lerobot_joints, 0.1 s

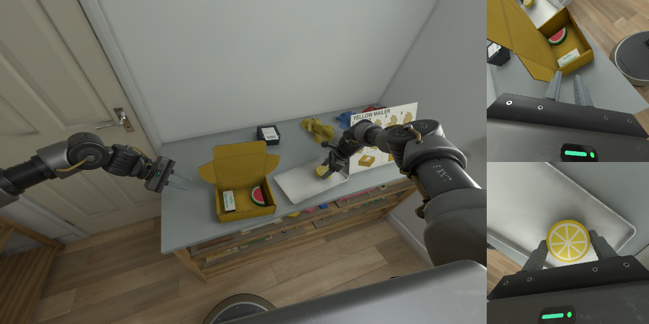R joints 81 41 -128 42 -40 36 -131, 612 -525 856, 13 22 -97, 86 -51 0, 78. L joints 78 41 -86 99 -49 15 13, 536 112 1018, -1 -71 -71, -70 51 -50, 24. Torso joints 822. Base. Head -11 46. Camera 130 -16 1519, 68 -13 -72, -19 -98 0
{"right_j1.pos": 80.8, "right_j2.pos": 41.4, "right_j3.pos": -128.1, "right_j4.pos": 41.9, "right_j5.pos": -39.8, "right_j6.pos": 36.2, "right_j7.pos": -130.9, "right_grip.pos": 71, "left_j1.pos": 77.6, "left_j2.pos": 40.9, "left_j3.pos": -86.4, "left_j4.pos": 98.5, "left_j5.pos": -49.1, "left_j6.pos": 15.3, "left_j7.pos": 13.5, "left_grip.pos": 22, "t1.pos": 822.0, "forward.pos": 0.0, "left.pos": 0.0, "turn_left.pos": 0.0, "pan.pos": -11.2, "tilt.pos": 46.2}

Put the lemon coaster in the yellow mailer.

{"right_j1.pos": 86.9, "right_j2.pos": 44.0, "right_j3.pos": -128.6, "right_j4.pos": 47.8, "right_j5.pos": -44.0, "right_j6.pos": 34.6, "right_j7.pos": -131.2, "right_grip.pos": 67, "left_j1.pos": 77.6, "left_j2.pos": 40.9, "left_j3.pos": -86.4, "left_j4.pos": 98.5, "left_j5.pos": -49.1, "left_j6.pos": 15.3, "left_j7.pos": 13.4, "left_grip.pos": 22, "t1.pos": 822.0, "forward.pos": 0.0, "left.pos": 0.0, "turn_left.pos": 0.0, "pan.pos": -11.2, "tilt.pos": 46.2}
